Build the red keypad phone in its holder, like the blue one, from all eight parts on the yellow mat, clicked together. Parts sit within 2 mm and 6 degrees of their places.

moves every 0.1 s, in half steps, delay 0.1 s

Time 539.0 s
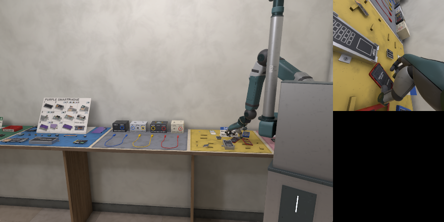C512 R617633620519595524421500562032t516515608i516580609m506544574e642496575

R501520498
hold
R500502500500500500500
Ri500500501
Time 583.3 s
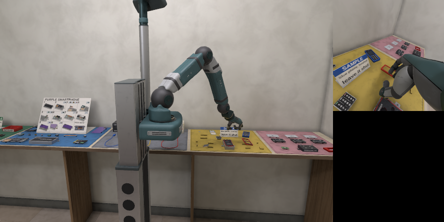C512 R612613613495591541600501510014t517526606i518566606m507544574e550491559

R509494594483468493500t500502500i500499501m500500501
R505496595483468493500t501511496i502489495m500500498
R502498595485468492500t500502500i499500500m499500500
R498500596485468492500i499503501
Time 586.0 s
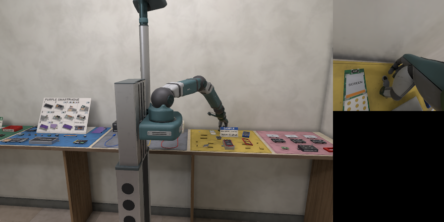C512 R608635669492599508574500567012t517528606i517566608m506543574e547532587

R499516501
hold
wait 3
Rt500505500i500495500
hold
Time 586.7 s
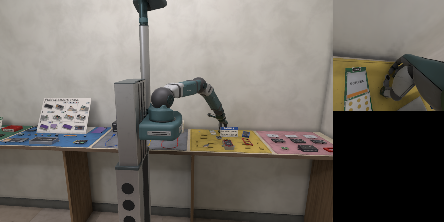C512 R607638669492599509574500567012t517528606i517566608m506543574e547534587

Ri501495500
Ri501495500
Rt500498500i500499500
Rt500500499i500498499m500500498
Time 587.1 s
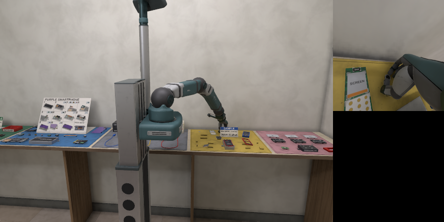C512 R607638669492599509574500567006t517532606i518562608m506543574e547534587

Rm500500497
Rt500503499i500497499m500500497
Rm500500497
Rm500500497
Rm500500497
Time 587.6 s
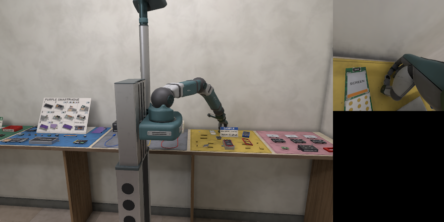C512 R607638669492599509574500567006t517532606i518561608m507544571e547534587

R500500500m500500497
R500492500
R500482500
R500468497
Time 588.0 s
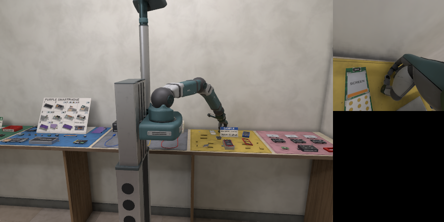C512 R607637669492599509574500567005t517532606i518561608m507544567e547534587

R502458493
R501450486500502500500t500501499
R501444477
R502438466500504500500m500500501
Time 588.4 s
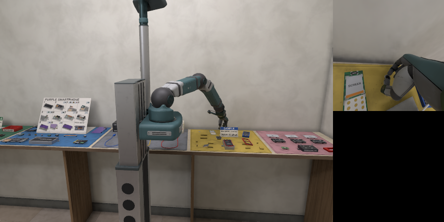C512 R608631668493599509574500567005t517532606i518561608m507544567e547526586

R503436452500506500500
R502444434500508500500
R500456414499508501500
R497472401499510501500
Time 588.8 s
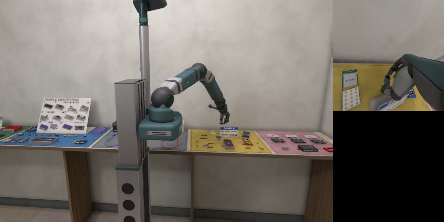C512 R608617659493599510577499564005t518532606i518561608m507544568e546511580

R496486394499512501500
R492496389499512501500
R487500390499512501500
R485504390500512500500m500500499
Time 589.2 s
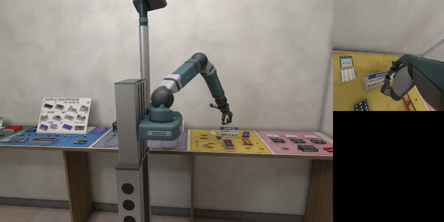C512 R607613638494599510582500558005t518532606i518561608m507544568e545497571

R482510393500512500500
R480522400499512501500
R479532411499510501500
R482538430499508501500
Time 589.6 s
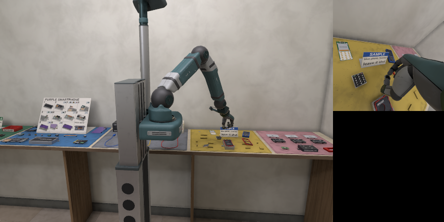C512 R603615616495599511587499550005t518532606i518561608m507544567e545490563

R487540447499506501500
R492534464500504500500
R493524477500502500500
R496514487
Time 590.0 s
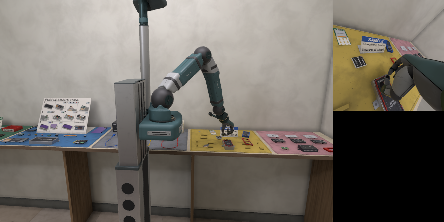C512 R600623605495599511589500546005t518532606i518561608m507544567e548491561

hold
hold
hold
hold
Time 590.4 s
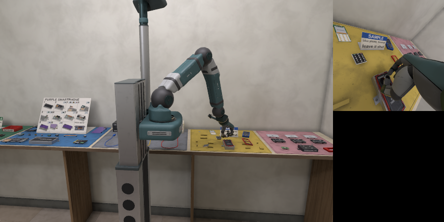C512 R599625603495599510589500545005t518532606i518561608m507544567e549492561

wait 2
R500512500
R497524500
R497528500
R500524500
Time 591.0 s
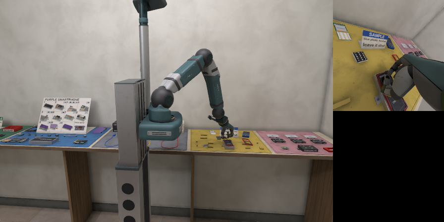C512 R599628603495599510589500546005t518532606i518561608m507544567e550494562

R500516500
R500512500
hold
hold
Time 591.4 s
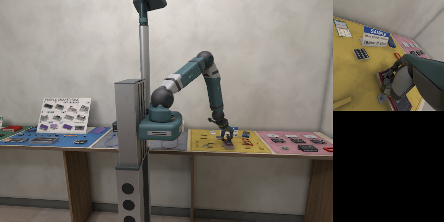C512 R599631603495599510589500546005t517532606i518561608m507544567e552497563

Rt501501500
R501502499500502500500
hold
Ri501496498
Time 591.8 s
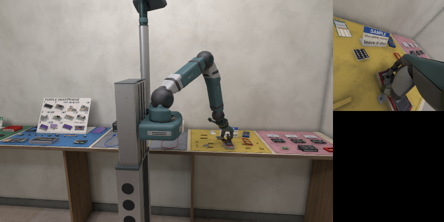C512 R599631603495599511589500545005t518532606i518561608m507544567e552497563

R499502499500500500500t500501500i501497499
Rt500501500i500499500
Rt500499500i500501500
Rt500496500i499503500
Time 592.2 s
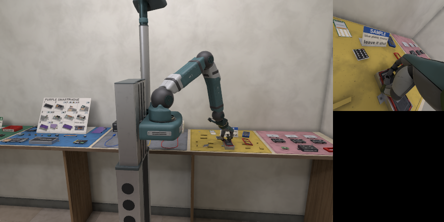C512 R599631603495599511589500545005t518532606i518561609m507544567e552497563

Rt500495501i499504499
R500500500i499504500
Rt500498500
Rt500498500
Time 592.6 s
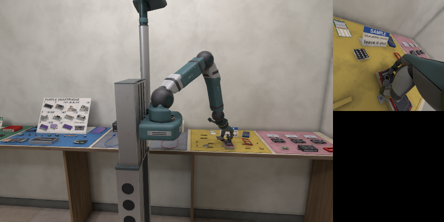C512 R599631603495599511589500545011t518528606i517566608m507544567e552497563

hold
R501494499
R501486499
R503478495t500501500i500501500m500500502
R505476490499500499500m500500504
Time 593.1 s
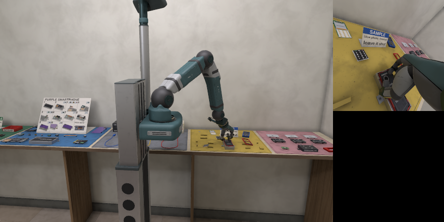C512 R599630603495599511589500545013t518527606i517566608m507544567e552496563

R508476482m500500505
R511476477496500498500m500500505
R511480479i500499500
R508486485
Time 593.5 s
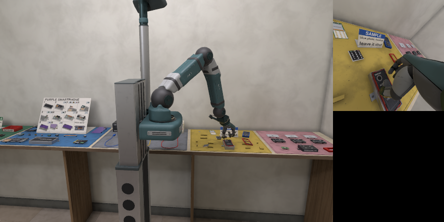C512 R600625600496599509589500545012t518528606i517567608m507543572e550492559

R505494490
R502498496500500500500t499500501
Rm500500501
hold
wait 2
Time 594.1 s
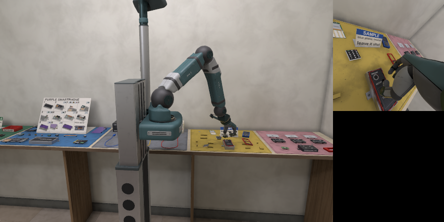C512 R602623598496600508589500545012t517528607i517566608m507543574e550490558

hold
B496500500
B484500500
B468500500
B454500500
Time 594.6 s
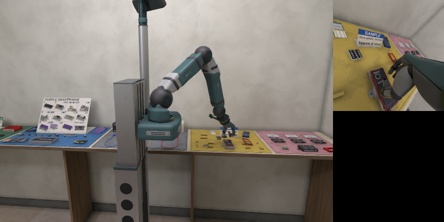C512 R598624598496600508589500545012t517528607i517566608m507543574e548490558

B445500500
B442500500
B445500499
B454500499
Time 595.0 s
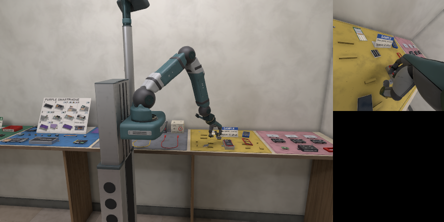C512 R575623601496600508589500545012t517528607i517566608m507543574e527490560

B468500500
B485500500
hold
hold
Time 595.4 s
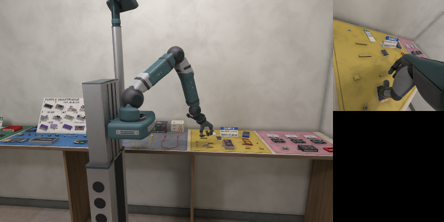C512 R564623602497600508590499545012t517528607i517566608m507543574e513490562

hold
hold
hold
hold
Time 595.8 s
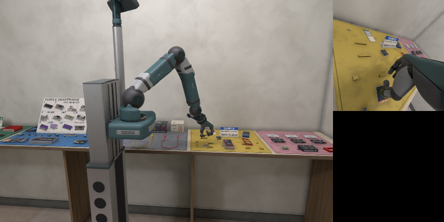C512 R565623602496600508590500545012t517528607i517566608m507543574e513490562

R486502491499498499500t501504500i501496500
R470504481499496499500t501507497i501494497m500500499
R456508472496494498500t500504500i500496500m499500500
R453510469496494498500t500508496i501492496m500500499
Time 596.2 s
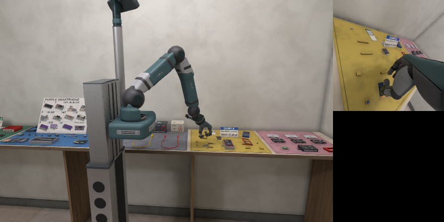C512 R561624599497600507589499546005t518532606i518562607m507543574e512490562

R455510471496494498500t500499501i500500501m500500501
R462506475t501504498i501494497m500500499
R471504480497496500500t500496502i499504502m500500501
R479504486
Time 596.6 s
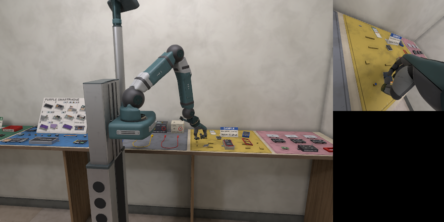C512 R552625594498600505587500549000t518536605i519558606m506543574e511488561

Ri499504502
hold
hold
hold
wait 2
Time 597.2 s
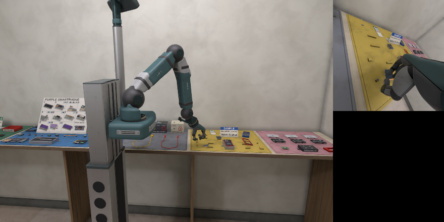C512 R550626592498600504587500550005t518532606i518561608m506543575e511488561

hold
R494518505
R491536511501498501500
R492544512
R495540510503500500500
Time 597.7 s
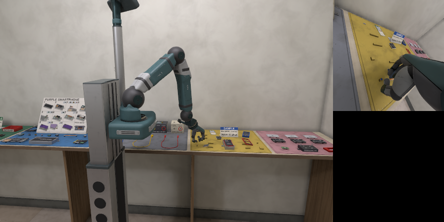C512 R549630594497600504586500551005t518532606i518561608m506543575e513491563

R496530504
R499520501
R500510500
R500504500
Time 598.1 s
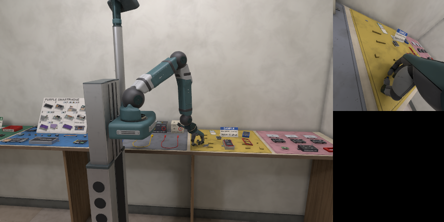C512 R549636595497600505586500550005t518532606i518561608m506543575e516497566

hold
hold
Rt500505500i501495500
hold
hold
